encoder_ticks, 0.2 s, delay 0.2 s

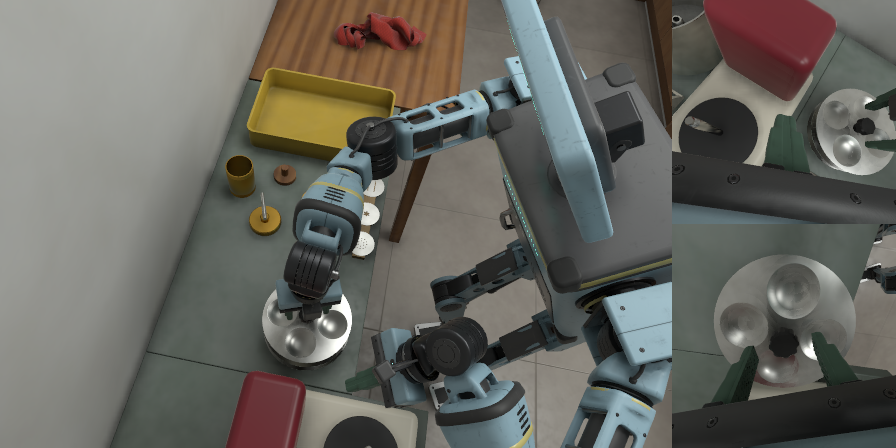R joints 109 -4 -73 61 -105 102 152, 556 54 138, 0 -1 -100, -100 -1 0, 60. L joints 100 53 -60 132 -125 96 68, 505 223 222, 64 -1 -77, -1 -100 1, 0. Torso joints 412. Base. Camera 627 397 1107, -14 -47 -87, -98 18 6
3292,2001,1212,2742,853,3209,3777,60,3186,2648,1370,3551,631,3145,2820,0,412,0,0,2048

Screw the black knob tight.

3364,2108,1171,2951,991,3221,3903,60,3185,2649,1371,3552,632,3145,2820,0,411,0,0,2048
